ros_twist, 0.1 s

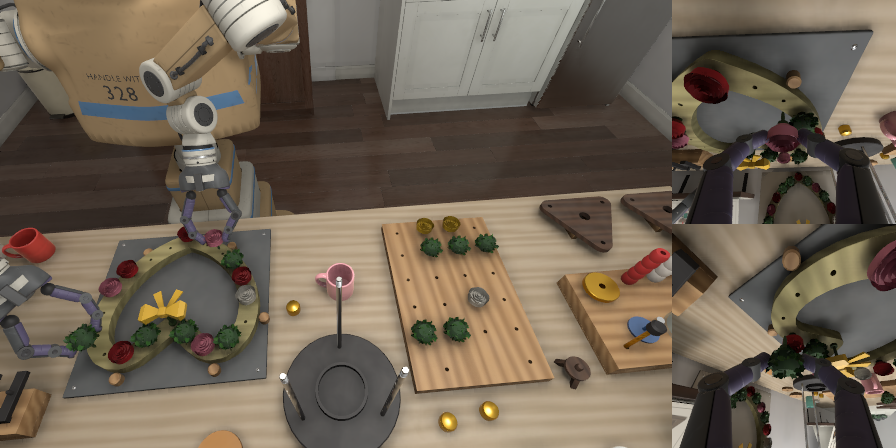R 587 -74 104, 32 46 -83, -81 58 0, 30, tips 0 -23 145, 0 24 146. L 394 117 90, 56 -1 -83, 1 100 0, 30, tips 0 22 145, 0 -24 146. Base. Camera 833 322 655, -61 6 -79, 11 99 -1

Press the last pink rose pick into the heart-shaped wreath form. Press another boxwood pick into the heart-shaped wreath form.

right_twist: {linear: {x: 0.005, y: -0.004, z: -0.067}, angular: {x: 0.00, y: 0.00, z: 0.00}}
right_gripper: {position: 0.015}
right_thumb: {thumb_x: 0.000, thumb_y: 0.000, thumb_z: 0.000}
right_index: {index_x: 0.000, index_y: 0.000, index_z: 0.000}
left_twist: {linear: {x: -0.001, y: 0.001, z: -0.033}, angular: {x: 0.00, y: 0.00, z: 0.00}}
left_gripper: {position: 0.015}
left_thumb: {thumb_x: 0.000, thumb_y: 0.000, thumb_z: 0.000}
left_index: {index_x: 0.000, index_y: 0.000, index_z: 0.000}
cmd_vel: {linear: {x: 0.000, y: 0.000}, angular: {z: 0.00}}
